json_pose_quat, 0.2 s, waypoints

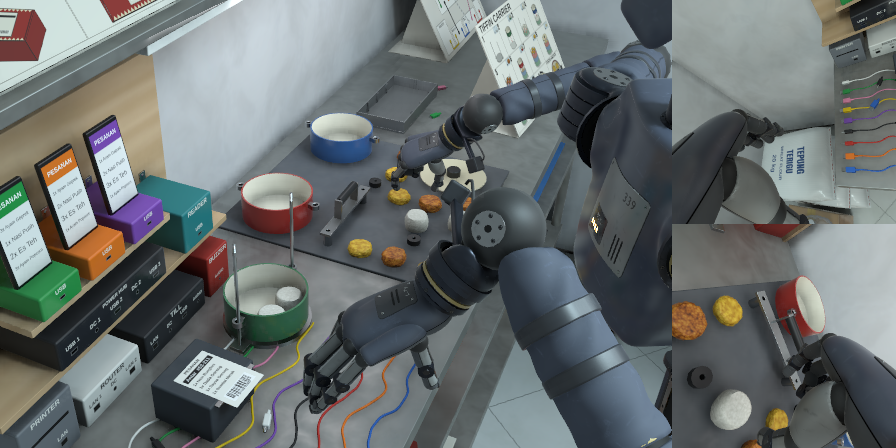R 280 -522 117, -3 -34 -94, 100 -8 0, 40, tips 15 9 124, 15 84 125, 6 43 74, -10 40 66, -21 39 60. L 475 270 375, 0 0 -100, -100 0 0, 96, tips 15 12 123, 21 -106 124, 4 -106 125, -13 -107 122, -28 -104 102. Base. Camera 575 861 973, -8 -82 -56, -100 8 2
{"right": {"position": [0.280, -0.522, 0.117], "rotation": [0.117, 0.725, 0.667, -0.127], "gripper": 0.040, "thumb": [0.015, 0.009, 0.124], "index": [0.015, 0.084, 0.125], "middle": [0.006, 0.043, 0.074], "ring": [-0.010, 0.040, 0.066], "little": [-0.021, 0.039, 0.060]}, "left": {"position": [0.475, 0.270, 0.375], "rotation": [0.001, 0.707, -0.707, 0.000], "gripper": 0.096, "thumb": [0.015, 0.012, 0.123], "index": [0.021, -0.106, 0.124], "middle": [0.004, -0.106, 0.125], "ring": [-0.013, -0.107, 0.122], "little": [-0.028, -0.104, 0.102]}, "base": [0.000, 0.000, 0.000]}

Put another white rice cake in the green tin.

{"right": {"position": [0.272, -0.530, 0.107], "rotation": [0.123, 0.712, 0.680, -0.125], "gripper": 0.041, "middle": [0.006, 0.044, 0.073], "ring": [-0.010, 0.040, 0.065], "little": [-0.021, 0.039, 0.059]}}
